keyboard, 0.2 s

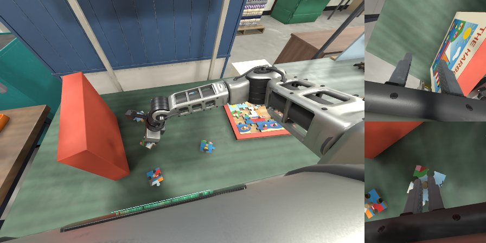R -149 475 229, -41 91 -4, -11 0 99, 10. L -462 196 216, 0 100 0, 83 0 55, 44. Base. Head -11 56. Camera 543, 0 83 56, 100 0 0

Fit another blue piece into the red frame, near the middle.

R> d25 r17 w10 q1 x10
